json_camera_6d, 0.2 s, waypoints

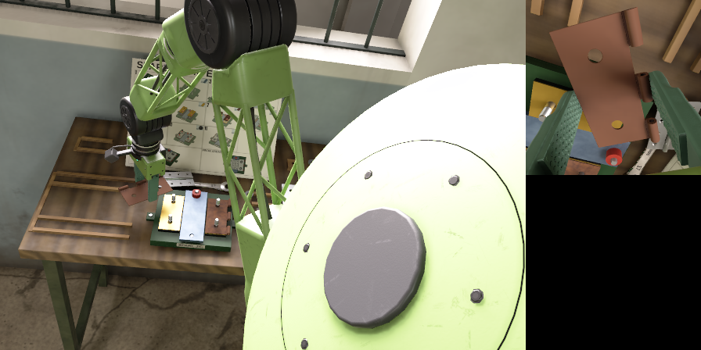R -295 36 1252, -16 72 68, -57 -63 53, 62. Base. Camera 1003, 15 -72 -68
{"arm": {"position": [-0.295, 0.036, 1.252], "rotation": [-0.807, 0.301, -0.507, -0.569, -0.627, 0.532], "gripper": 0.062}, "base": [0.000, 0.000, 0.000]}

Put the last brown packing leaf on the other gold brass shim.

{"arm": {"position": [-0.268, 0.045, 1.247], "rotation": [-0.579, 0.493, -0.649, -0.802, -0.489, 0.343], "gripper": 0.049}, "base": [0.000, 0.000, 0.000]}
